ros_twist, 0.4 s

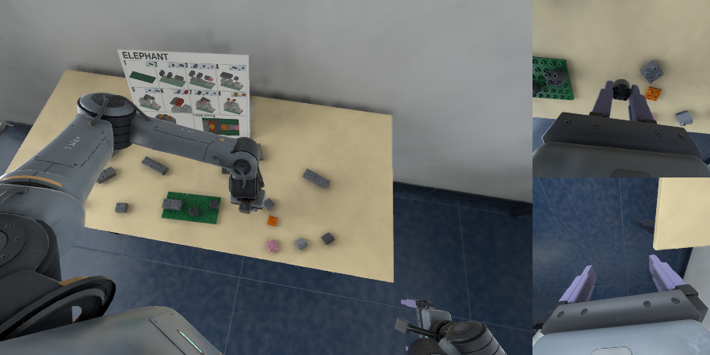R 329 -330 137, 0 1 -100, 84 54 0, 94. L 343 204 60, 0 0 -100, 42 -91 0, 30. Base. Camera 205 34 863, 29 22 -93, 60 -80 0

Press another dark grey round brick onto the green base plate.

right_twist: {linear: {x: 0.000, y: 0.000, z: 0.000}, angular: {x: 0.00, y: 0.00, z: 0.00}}
right_gripper: {position: 0.094}
left_twist: {linear: {x: -0.167, y: 0.164, z: 0.006}, angular: {x: 0.00, y: -0.01, z: 0.17}}
left_gripper: {position: 0.000}
cmd_vel: {linear: {x: 0.000, y: 0.000}, angular: {z: 0.000}}
